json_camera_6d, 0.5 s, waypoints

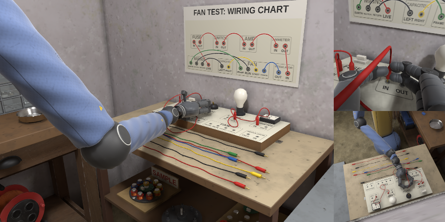R 168 -35 1391, 60 -20 78, 80 7 -60, 2, tips 0 -13 159, 15 11 159, -15 11 160. Base. Camera 496, -4 -95 -32
{"arm": {"position": [0.168, -0.035, 1.391], "rotation": [-0.063, -0.978, -0.201, 0.798, 0.071, -0.598], "gripper": 0.002, "thumb": [0.000, -0.013, 0.159], "index": [0.015, 0.011, 0.159], "middle": [-0.015, 0.011, 0.160]}, "base": [0.000, 0.000, 0.000]}

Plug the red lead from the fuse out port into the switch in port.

{"arm": {"position": [0.168, -0.030, 1.393], "rotation": [-0.056, -0.979, -0.195, 0.799, 0.073, -0.597], "gripper": 0.000, "thumb": [0.000, 0.003, 0.148], "index": [0.015, -0.001, 0.153], "middle": [-0.015, -0.003, 0.152]}, "base": [0.000, 0.000, 0.000]}
